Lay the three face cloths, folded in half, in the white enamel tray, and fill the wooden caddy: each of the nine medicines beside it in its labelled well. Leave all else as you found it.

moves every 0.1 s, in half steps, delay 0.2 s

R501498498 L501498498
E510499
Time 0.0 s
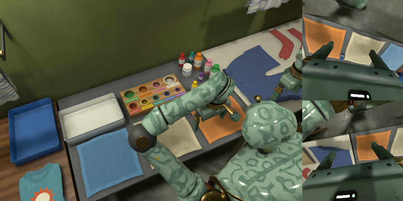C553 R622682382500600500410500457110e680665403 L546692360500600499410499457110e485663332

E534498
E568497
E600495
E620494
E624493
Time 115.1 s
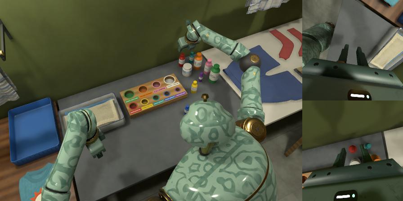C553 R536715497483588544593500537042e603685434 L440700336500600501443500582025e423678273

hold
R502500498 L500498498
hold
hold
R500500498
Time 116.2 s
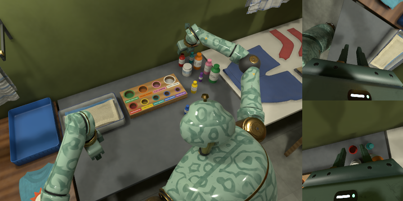C553 R535720497483588544593500537042e604687434 L440700335500600500443500582025e424678272

R500516498
R500516500
R502514500
R502508498
R500504498
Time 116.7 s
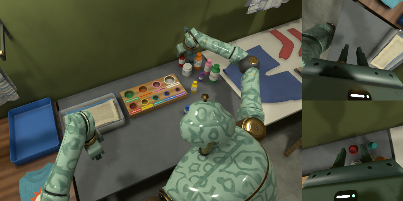C553 R535724497483588544593500537042e604689434 L440700335500600500443500582025e424678272

hold
hold
hold
R500498498500500500495
hold
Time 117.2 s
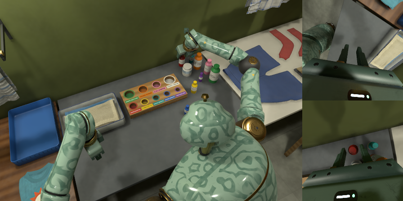C553 R535726497483588544593500537042e604690435 L440700335500600500443500582025e424678272

R502498500500500500495
R502498500
R500498498500500500495
R500498498
R500498498500500500495
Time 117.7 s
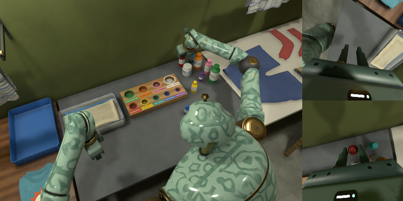C553 R535726497483588544593500537027e604689435 L440700335500600500443500582025e424678272

hold
R502498500500500500495
hold
hold
R500498498
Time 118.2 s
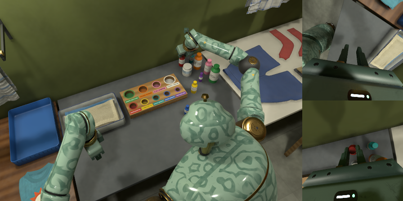C553 R535726497483588543593500537020e604689435 L440700335500600500443500582025e424678272

R500498498500500500495
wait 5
R500494498
R500490498
R500482498
R500476498
R500470498
R498464498
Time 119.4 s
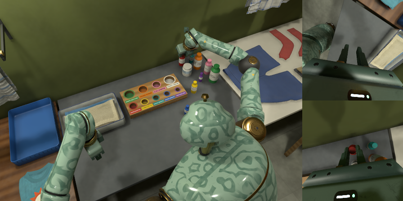C553 R535723496483589543593500537020e604688434 L440700335500600500443500582025e424678272

R493460493
R483460488
R474464483502500500500
R470472481
R468482479500498500500
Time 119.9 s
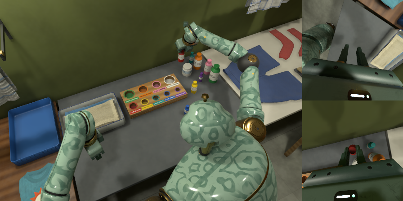C553 R532714495483588543593500537020e600683434 L440700335500600500443500582025e424678272

R468490477500496500500
R467494474500496500500
R467496474500496500500
R467496472500494500500
R465496472500494502500
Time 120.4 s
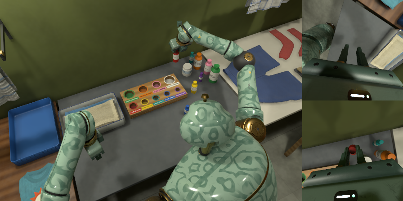C553 R523710489482588543592500539020e594681433 L440700335500600500443500582025e424678272

R463496470500492502500
R465496468500492500500
R465496468500492500500
R463496468500492500500
R465498466500490500500
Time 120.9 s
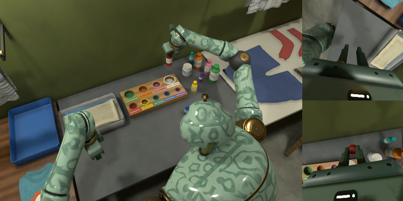C553 R513710481479588542589500545020e589680433 L440700335500600500443500582025e424678272

R465498466500490500500
R467496466500490502500
R467498466500488502500
R469498467500488500500
R471498467500488500500
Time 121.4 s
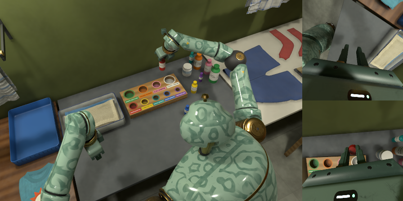C553 R503709472475588540585500553020e584679433 L440700335500600500443500582025e424678272

R471498467500488500500
R473498467500490500500
R472498465500488500500e484492496
R472498463500488500500e486494497
R474498461500488500500e486496499
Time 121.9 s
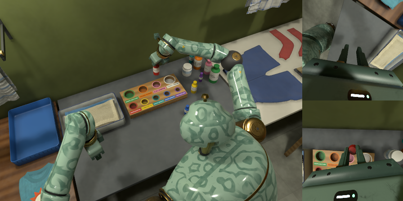C553 R495710463471588537578500562020e580678432 L440700335500600500443500582025e424678272

R476498461500488500500e486496497
R476496461500488502500
R476498461500488502500
R476500461500490500500
R474498461500490500500
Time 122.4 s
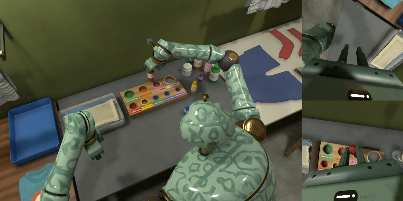C553 R488709452466588533571500571020e576677431 L440700334500600500443500582025e424678272

R476496459500490500500
R476498459500490500500
R476498459500490500500
R478498459500490500500
R478498461500490500500
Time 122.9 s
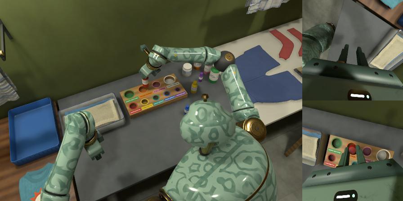C553 R481710442464588530563500577020e570676429 L440700335500600500443500582025e424678272

R476498459500492502500
R476498459498494502500
R476500459500492500500
R476500457500494500500
R477500455500496500500
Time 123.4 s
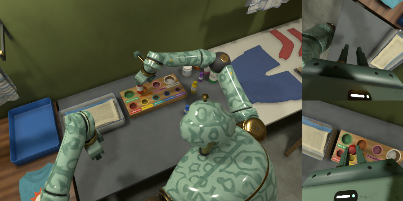C553 R474710431461588527557500582020e565676427 L440700335500600500443500582025e424678272

R479502456500496500500
R480504460500496500500
R483504468
R487506474
R492512483
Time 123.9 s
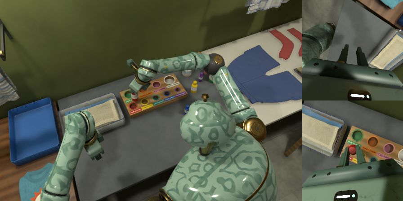C553 R468711420461588525554500584020e558675424 L440700335500600500443500582025e424678272

R495516489
R499514494
R500508496
R500502498
hold
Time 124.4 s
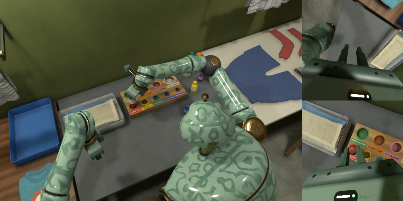C553 R466714416461588525554500584020e556677424 L440700335500600500443500582025e424678272

hold
R500500498
R500500496
R501504494
R501504494
R500504496
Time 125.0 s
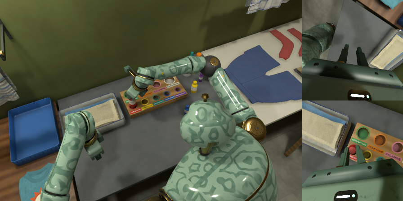C553 R466715416461588525554500584020e555677424 L440700335500600500443500582025e424678272

R502502498
hold
hold
hold
hold
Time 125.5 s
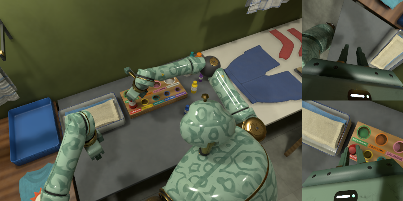C553 R466716415461588525554500584020e555678424 L440700335500600500443500582025e424678272

R502500498
R502504498
R502506500
R502506500
R500506498
R500504498
R502502498
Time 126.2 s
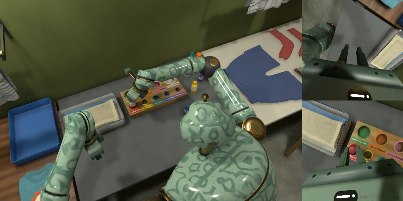C553 R466718415461588525554500584020e555679424 L440700335500600500443500582025e424678272

hold
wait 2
R500500500
R500502498
R502506498
R502508498
